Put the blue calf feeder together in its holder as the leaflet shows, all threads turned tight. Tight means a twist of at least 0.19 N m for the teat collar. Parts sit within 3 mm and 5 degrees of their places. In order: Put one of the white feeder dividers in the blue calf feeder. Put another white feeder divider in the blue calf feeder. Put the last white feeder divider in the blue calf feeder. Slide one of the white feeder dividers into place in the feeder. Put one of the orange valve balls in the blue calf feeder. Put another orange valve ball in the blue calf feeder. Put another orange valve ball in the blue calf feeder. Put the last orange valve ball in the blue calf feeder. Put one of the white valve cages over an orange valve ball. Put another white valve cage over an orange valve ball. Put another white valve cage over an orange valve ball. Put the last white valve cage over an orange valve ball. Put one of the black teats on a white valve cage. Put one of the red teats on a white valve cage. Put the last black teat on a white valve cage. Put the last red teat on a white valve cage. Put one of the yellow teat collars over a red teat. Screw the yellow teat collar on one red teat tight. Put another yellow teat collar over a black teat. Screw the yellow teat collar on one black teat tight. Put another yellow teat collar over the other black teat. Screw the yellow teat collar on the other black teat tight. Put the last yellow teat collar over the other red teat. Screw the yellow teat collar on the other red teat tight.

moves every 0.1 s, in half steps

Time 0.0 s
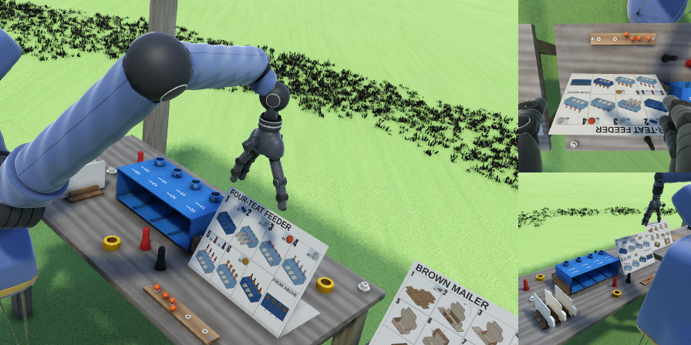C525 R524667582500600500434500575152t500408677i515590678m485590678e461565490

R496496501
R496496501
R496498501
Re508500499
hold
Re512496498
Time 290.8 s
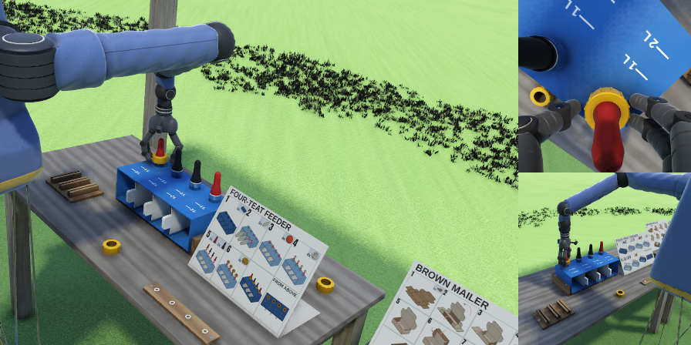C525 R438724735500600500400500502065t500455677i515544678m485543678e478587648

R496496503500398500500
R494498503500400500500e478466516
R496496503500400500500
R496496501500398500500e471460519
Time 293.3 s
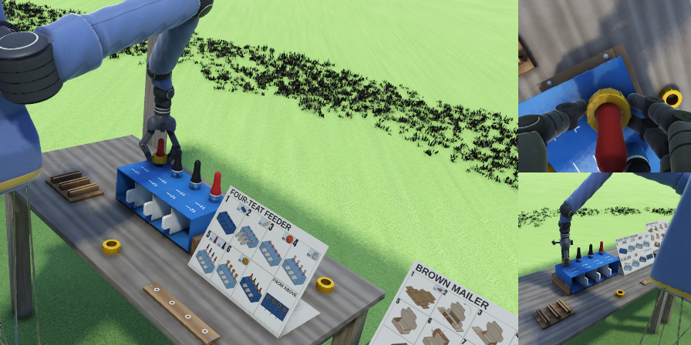C525 R436725734499600500596501528051t500466677i515540678m485540678e459559659

R498498498502504500500t500508497i500491498m500490498
R498498500502520500500t500512496i500487498m500486498e529532489
R498496500500540500500t500513496i500487498m500486498e540550485
R496496501500570500500
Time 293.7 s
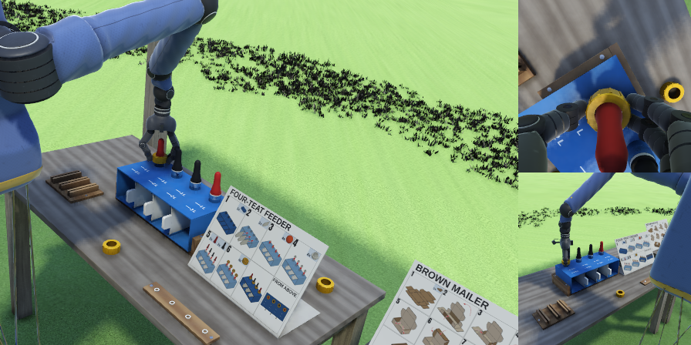C525 R436725735499600500599501513049t500466677i515538678m485538678e464564657

R496498503500592500500t500514496
R494496503500602500500m500488498
R496496503500606500500
R496496503500604500500
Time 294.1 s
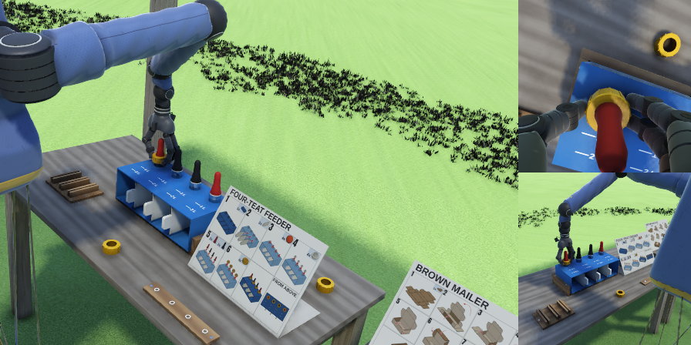C525 R436725735500600500582500442049t500466677i515538678m485537678e471574653

R498496502500604500500
R498498502500604500500e520548488
R498496500500606500500
R498496500500606500500
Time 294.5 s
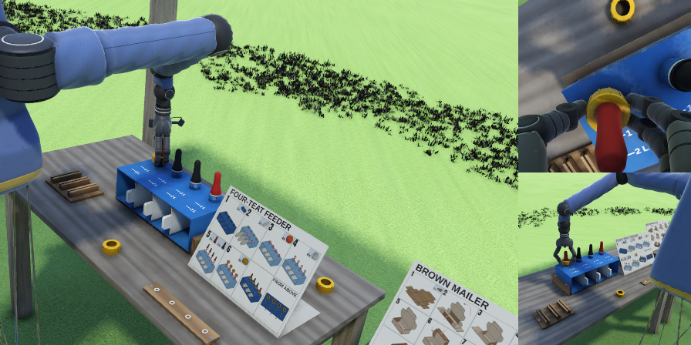C525 R436725736500600500517500401049t500466677i515538678m485537678e476584650

R500496500500606500500
R498496500500602500500e513544492
R498496498500600500500
R498496498500600500500
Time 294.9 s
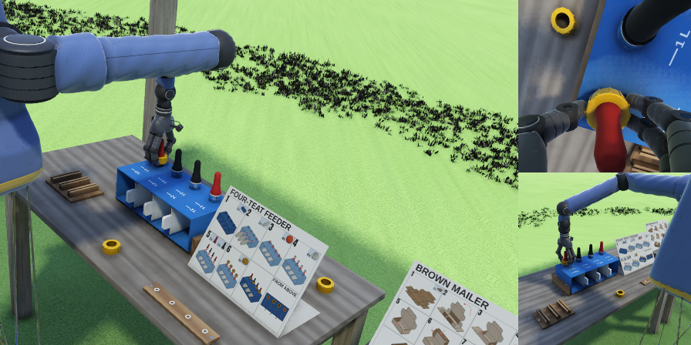C525 R437725736500600500443500418049t500466677i515538678m485537678e480593647

R498498498500600500500e507542493
R498496498500600498500
R498496498500602498500
R498496498500600500500e506536489
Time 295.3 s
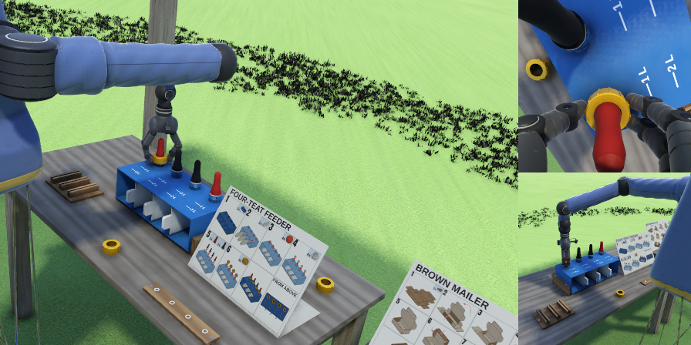C525 R438725735500600500404500471049t500466677i515538678m485537678e482602645

R497496496500600500500
R495496497500598500500
R495496497500600500500
R495496497500598498500e499532494
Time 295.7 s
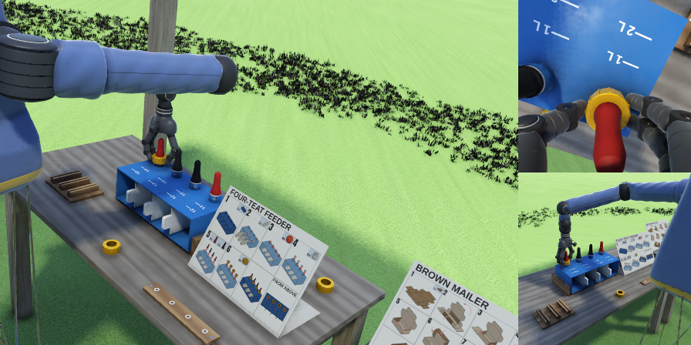C525 R438725734500600500416500554049t500466677i515538678m485537678e483609642

R495496497500596498500
R494498499500592500500e496512503
R494496499500584500500e497480507
R494496499500572500500e496456511
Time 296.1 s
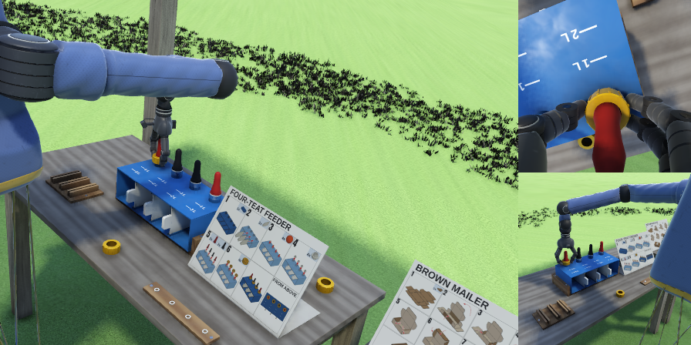C525 R437725734500600500469500595049t500466677i515537678m485537678e483610642

R496496499500560500500e494452513
R496496499500550500500e494458511
R496496499500544500500e492468514
R496496499500538500500e493478509
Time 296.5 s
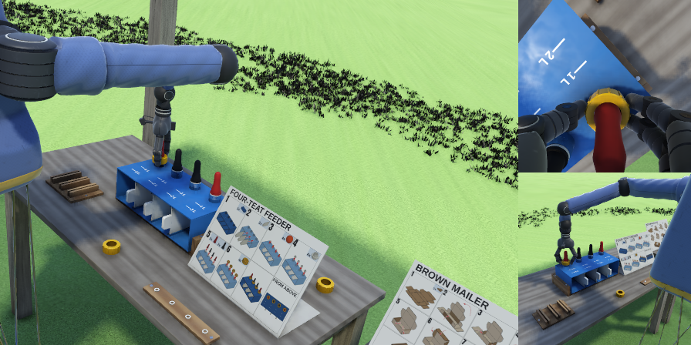C525 R437725734500600500508500600049t500466677i515537678m485537678e482600644

R496496499500530500500
R496496499500522500500
R498496498500512500500
hold
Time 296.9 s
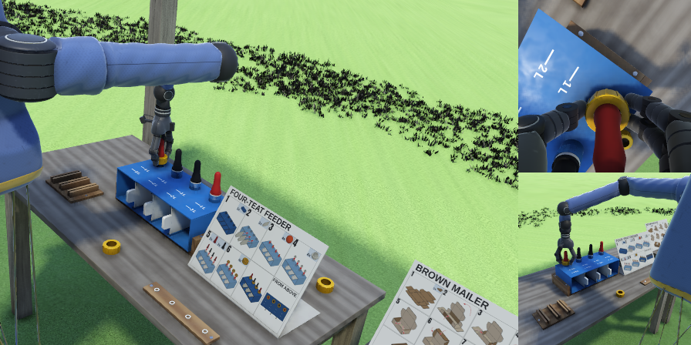C525 R436725734500600500523500597048t500466677i515536678m485538678e482600644

hold
Rt500509498i500495499m500492499
Rt500501500i500499500m500499500
Rt500499500i500501500m500501500
Rt500497500i500502500m500502500
Rt500497500i500503500m500503500
Rt500492500i500506500m500506500
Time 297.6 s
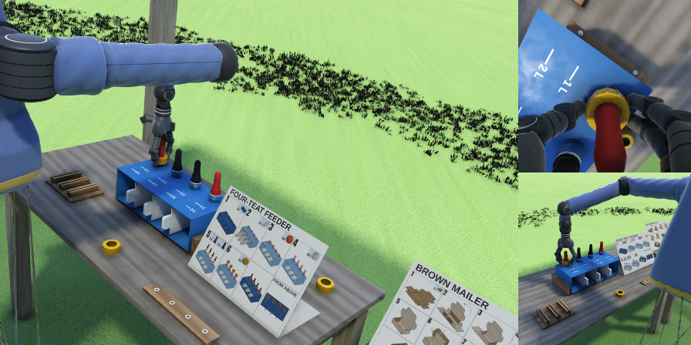C525 R437725734500600500524500597055t500462677i515539678m485541679e483600644

Rt500488500i500512500m500510500
Ri500508500m500506500
hold
hold
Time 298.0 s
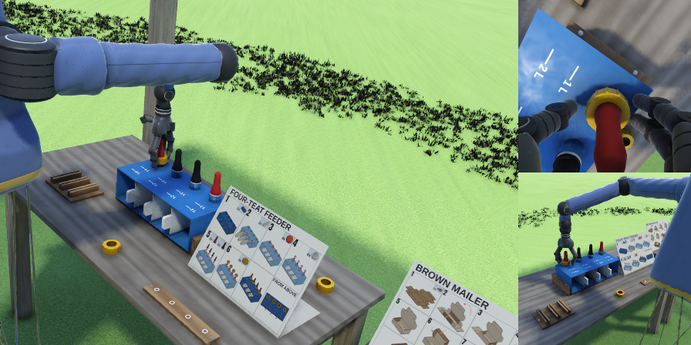C525 R437725734500600500524500597074t500452677i515548679m485548679e483600644

R498492500
R498478500e497482505
R498456498e497448507
R498428498e498430502
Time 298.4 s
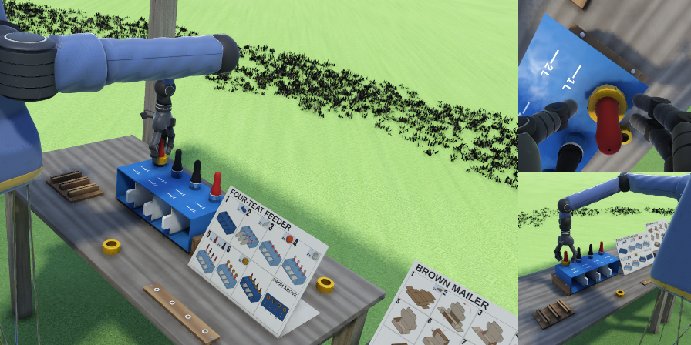C525 R437719734500600500524500597074t500451677i515548679m485548679e482594645

R500410500500496500500e500436498
R506402501500490500500e497418496
R516414501498482500500e491412497
R523432504498474500500
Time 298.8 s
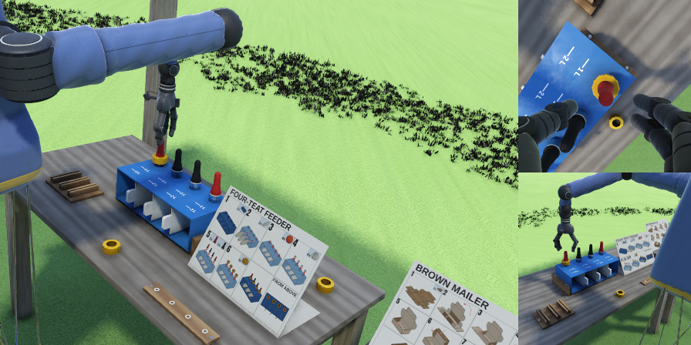C525 R439702734500600500517500599074t500451677i515548679m485548679e483576643

R529452505498468500500
R534470506500466500500
R534484506500464500500
R533494504500464500500
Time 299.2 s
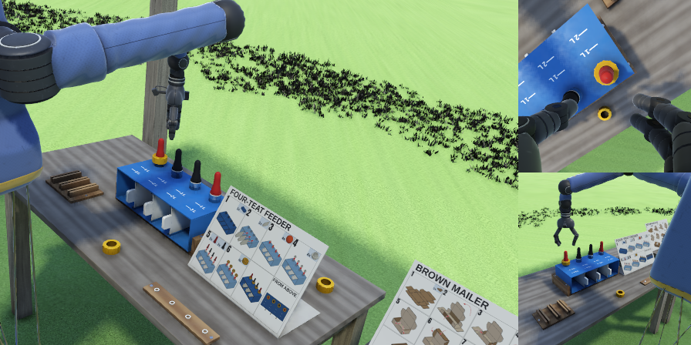C525 R446695735500600500491500600074t500451677i515548679m485548679e483569641

R533496504500464500500e498490500
R533500504500464498500e498494500
R531502505500466498500e502508500
R531508505500466500500
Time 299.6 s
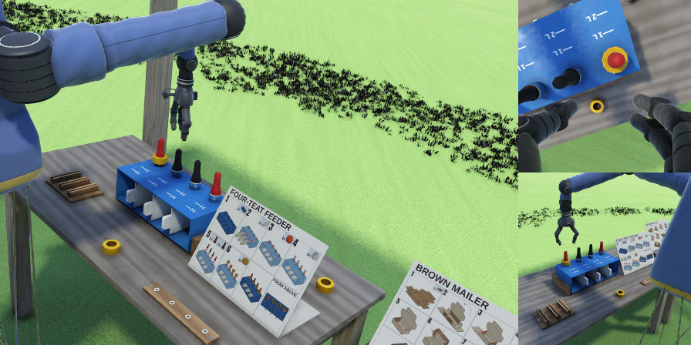C525 R455696737500600499462500592074t500451677i515548679m485548679e483568640

R533508504500464500500
R533510504502464500500
R533512504502466500500
R533514504500466498500
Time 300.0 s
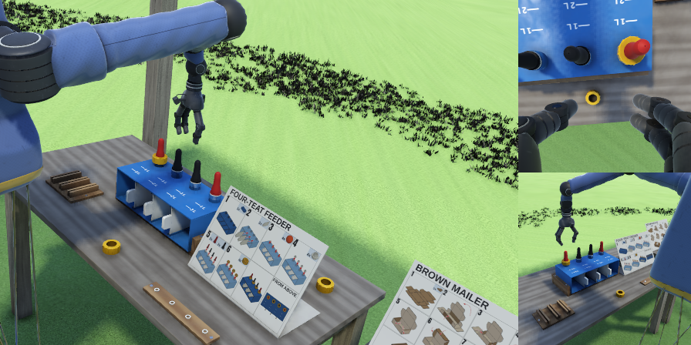C525 R464699738499600500438500579074t500451677i515548679m485548679e484568640

R534516506500464498500
R532522507502464500500e493508509
R533526504502464500500e492510512
R531530505500464500500e494520511
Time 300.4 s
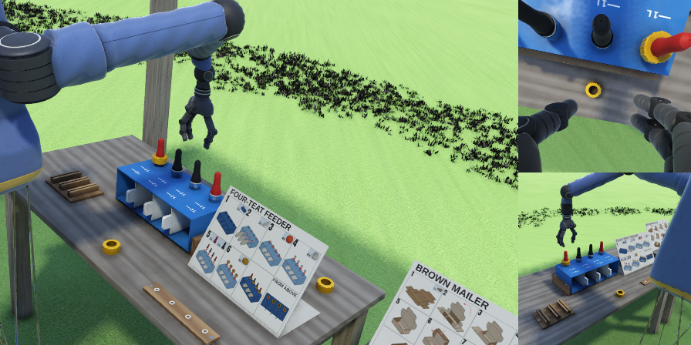C525 R470704739500600500421500561074t500451677i515548679m485548679e483568641

R533538504500466500500e500542510
R533548504502466498500e502554510
R533560504502466498500e500558510
R529570505502468500500e498574513
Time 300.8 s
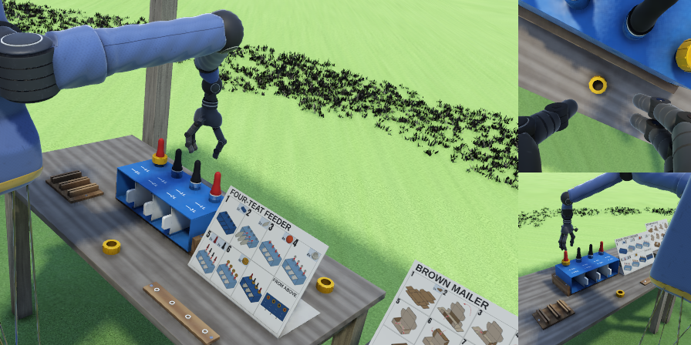C525 R479716741500600500406500535074t500451677i515548679m485548679e483577643

R527582503500470500500e498590513
R523594502500476498500
R514598502502482498500
R508592501502488498500
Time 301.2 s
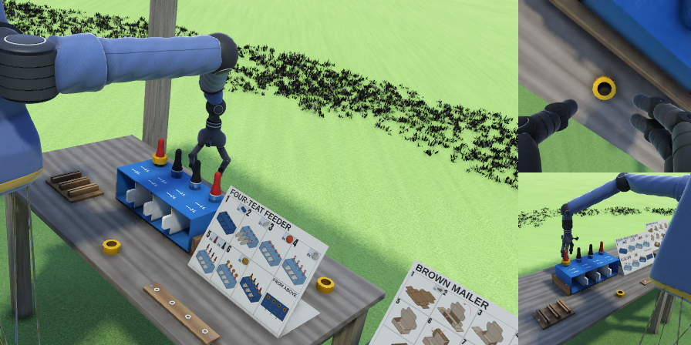C525 R484738741499600499402500519074t500451677i515548679m485548679e481594646

R502582500502494500500e484586511
R498558500
R499534496
R498510498502500498500
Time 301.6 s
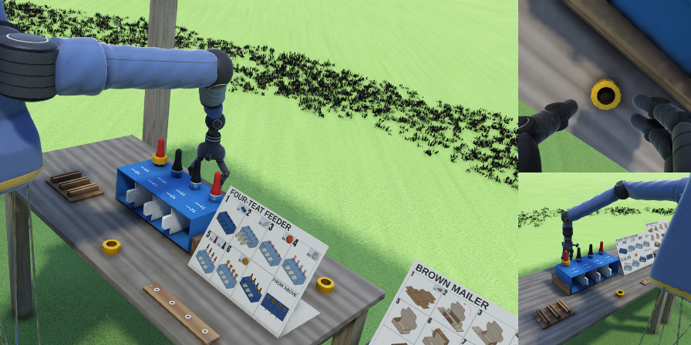C525 R485749741499600499402499517074t500451677i515548679m485548679e479606647

hold
hold
hold
R496508499
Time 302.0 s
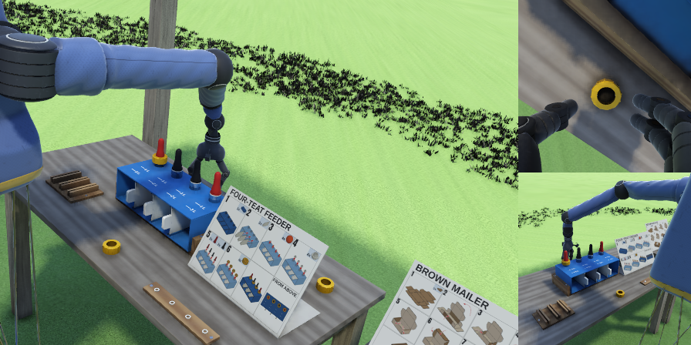C525 R485749741500600500401500517074t500451677i515548679m485548679e479606647

R496522499
R496540499
R496550501
R494552499
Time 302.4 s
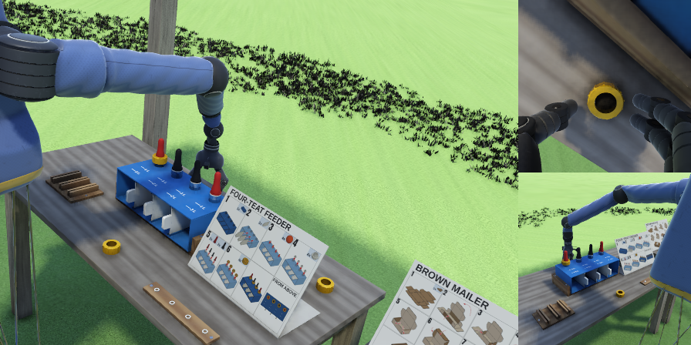C525 R484759741500600499401500517074t500451677i515548679m485548679e477613648

R496544499
R498528498
R498514498
R498502498
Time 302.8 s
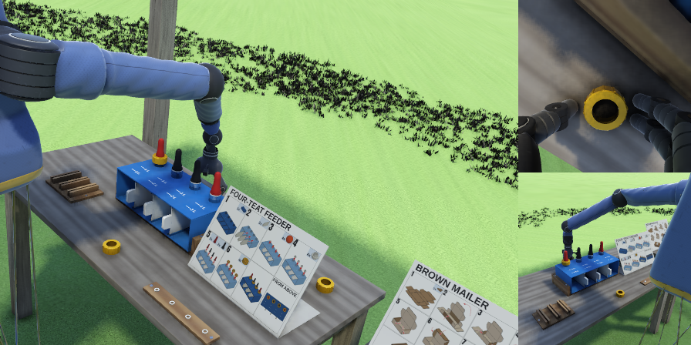C525 R484765742500600500401500517074t500451677i515548678m485548678e474618649

Ri500499500
hold
Rm500500499
Rt500504500i500496500m500496500
Rt500505500i500495500m500495500
Rt500505500m500495500
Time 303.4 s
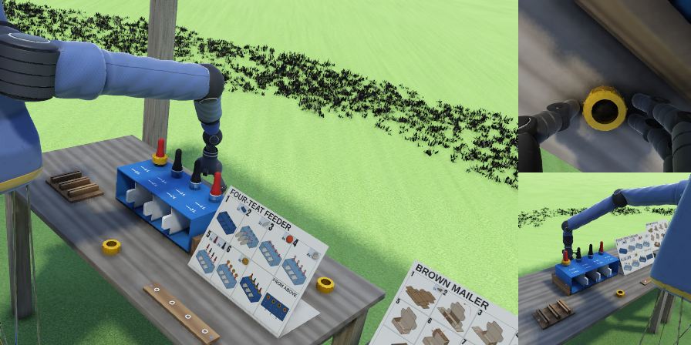C525 R484765742499600500401499517068t500455677i515546678m485544678e474618649

Rt500505500i500495500m500495500
Rt500505500i500495500m500495500
Rt500505500i500495500m500495500
Rt500505500i500495500m500495500
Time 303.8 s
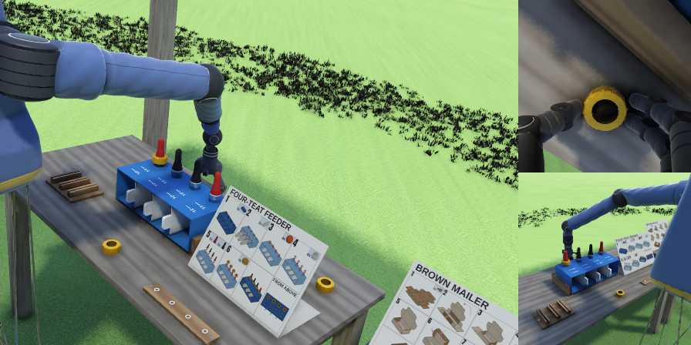C525 R484765742500600500402500517059t500459677i515543678m485539678e474618649

Rt500506500i500495500m500495500
Rt500506500i500495500m500495500
Rt500506500i500495500m500495500
Rt500501500i500494500m500499500
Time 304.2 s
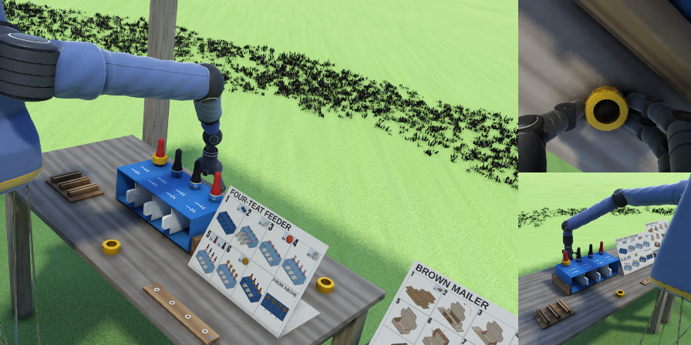C525 R484765742500600500402500517051t500464677i515538678m485536679e474618649

Ri500494500
Rt500507498i500496499m500495499
Rt500518495i500489497m500487497
Rt500528490i500481494m500479494
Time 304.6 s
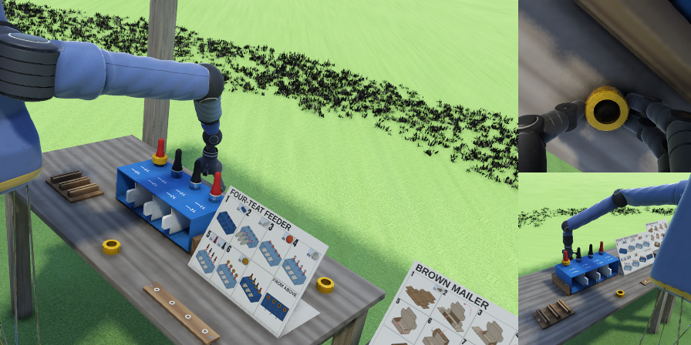C525 R484765742500600500401500517048t500466676i515537678m485535678e474618649

Rt500530489i500478494m500477493
Ri500478494m500476493
Rt500528490
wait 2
R498484498
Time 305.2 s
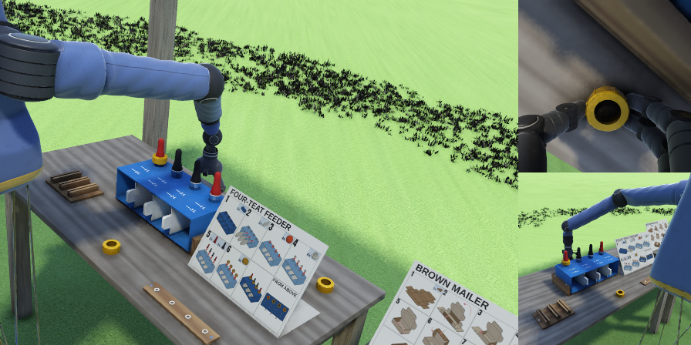C525 R484765741500600500402500517046t500467676i515537678m485535678e474618649

R498464498
R498434498
R498410498e517442495
R498396498e516430497
